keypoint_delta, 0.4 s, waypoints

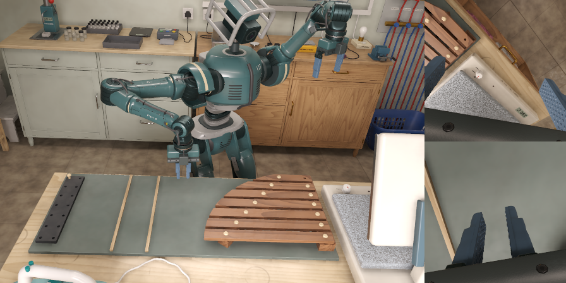R -63 852 1071, 1 100 1, 99 -1 12, 25. L 443 501 1263, 0 100 0, 81 0 59, 110. Base. Camera 952, 3 55 84, 100 -5 0

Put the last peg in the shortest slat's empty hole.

R351500502501499520498500481 L500500500500500500500500500 B500500500
